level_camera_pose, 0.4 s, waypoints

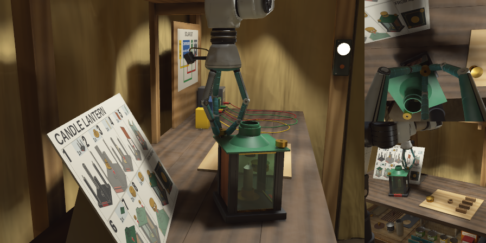R 94 217 884, 0 100 0, 73 0 68, 19, tips 0 -16 199, 14 8 199, -14 7 199. Camera 402, 0 22 98, 100 0 0
R524554471500600500573500568019t500500500i500500500m500500500

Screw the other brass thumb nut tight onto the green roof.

R523554471500600500599500486004t500514495i482490493m517490493
